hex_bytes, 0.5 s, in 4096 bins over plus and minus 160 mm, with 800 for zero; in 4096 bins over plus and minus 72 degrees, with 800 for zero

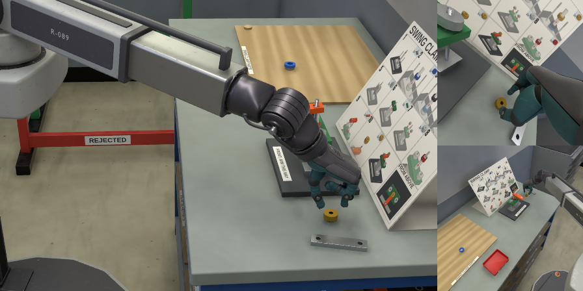R 241 758 1101, 0 100 -1, 100 0 10, 12, tips 15 23 122, 15 69 123, 7 32 72, -8 29 66, -16 31 57. Camera 1661, 1 50 86, 100 -3 0

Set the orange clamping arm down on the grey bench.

9A77883757F88369D8C887FE80A8098008008007F381B8797FF81E8627F181888E
